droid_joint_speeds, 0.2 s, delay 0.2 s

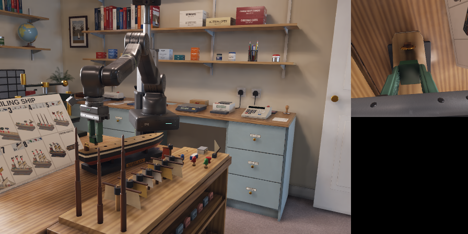R joints 26 69 35 1 77 31, 683 -371 129, 0 2 -100, -84 -54 -1, 33. Torso joints 488. Base. Camera 1761 -411 403, -94 30 -18, 30 95 3

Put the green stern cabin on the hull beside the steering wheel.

[0.00, 0.00, 0.00, 0.00, 0.00, 0.00, 0.79, 0.000, 0.000, 0.000, 0.00]
